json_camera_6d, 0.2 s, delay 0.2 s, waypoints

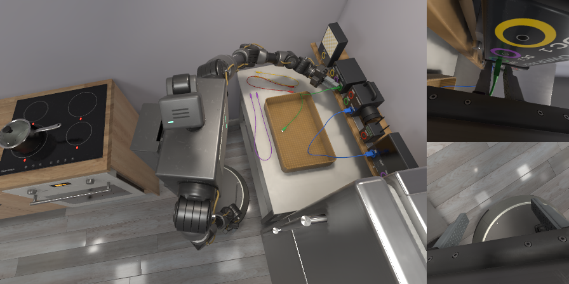R 66 540 1372, -23 71 67, -96 -26 -5, 110. L 616 -281 1122, 66 65 -38, -9 -43 -90, 21. Base. Camera 1968, -9 -42 -90
{"right": {"position": [0.066, 0.540, 1.372], "rotation": [-0.140, 0.655, -0.743, -0.963, -0.263, -0.050], "gripper": 0.110}, "left": {"position": [0.616, -0.281, 1.122], "rotation": [0.748, -0.625, 0.223, -0.093, -0.432, -0.897], "gripper": 0.021}, "base": [0.000, 0.000, 0.000]}

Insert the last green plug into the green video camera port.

{"right": {"position": [0.066, 0.540, 1.371], "rotation": [-0.140, 0.655, -0.743, -0.963, -0.264, -0.051], "gripper": 0.110}, "left": {"position": [0.606, -0.286, 1.126], "rotation": [0.746, -0.628, 0.220, -0.099, -0.431, -0.897], "gripper": 0.021}, "base": [0.000, 0.000, 0.000]}
